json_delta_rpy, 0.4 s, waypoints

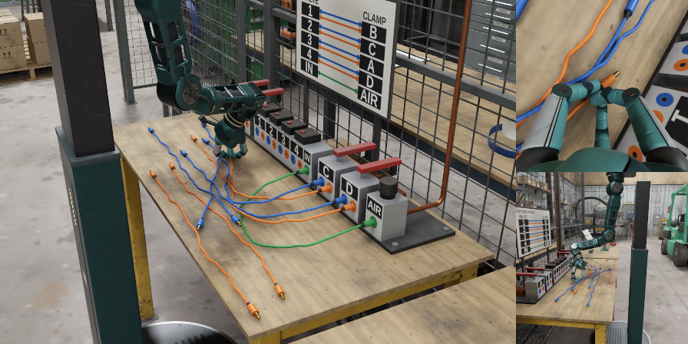R 331 220 838, 18 52 -83, 96 10 27, 8, tips 0 -12 151, -10 -6 133, -12 7 152. Base. Camera -299 -1374 1605, 37 82 -44, 91 -42 -2

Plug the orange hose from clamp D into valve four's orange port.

{"arm": {"position": {"x": 0.0, "y": -0.4, "z": -3.4}, "rotation": {"roll": -0.3, "pitch": 0.2, "yaw": -0.1}, "grip": 0.02, "thumb": {"thumb_x": 0.0, "thumb_y": 7.0, "thumb_z": 0.3}, "index": {"index_x": 1.0, "index_y": 0.8, "index_z": 0.9}, "middle": {"middle_x": 8.2, "middle_y": -5.1, "middle_z": -1.7}}, "base": {"forward": 0.1, "left": 0.0, "turn_left": 0.0}}
